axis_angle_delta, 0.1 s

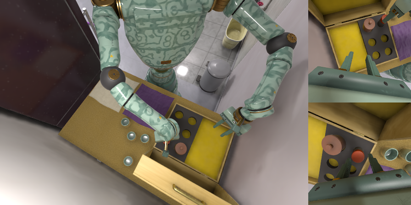R 555 -57 97, 5 0 -100, 1 -100 0, 50. L 556 192 200, 18 -36 -91, -90 -44 -1, 38. Base. Camera 656 -112 880, -38 2 -93, 12 99 -2

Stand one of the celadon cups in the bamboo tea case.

right position: -1.9 -2.8 2.6; rotation: 0.08 -0.85 0.52 2.1
left position: 0.0 -0.1 0.0; rotation: 0.99 -0.11 0.12 0.1
base: 0.0 0.0 0.0
